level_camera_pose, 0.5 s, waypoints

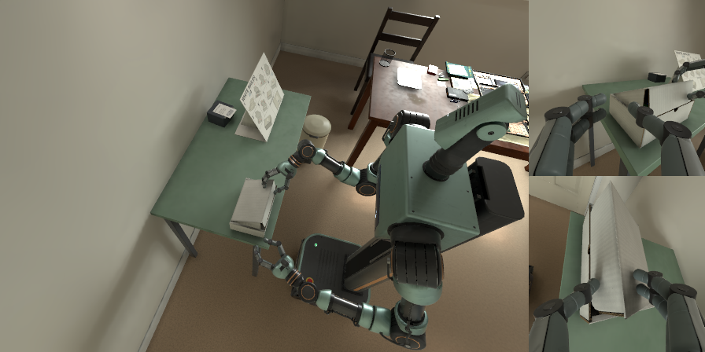R 75 987 563, -61 66 -45, -79 -55 26, 48, tips 0 -33 145, 12 31 146, -12 34 147. L 38 979 298, -70 3 71, 71 -1 70, 29, tips 0 24 146, 12 -22 146, -12 -22 147. Base. Camera 1906, 4 84 53, 100 -5 0
R519747391439566455421445526048t500500500i500500500m500500500 L509745325430503571571499570029t500500500i500500500m500500500 B500500500

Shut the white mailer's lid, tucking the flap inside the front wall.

R521748390456574450410467530031t500508498i500495499m500495499 L509745325430503571571500570030i500500501
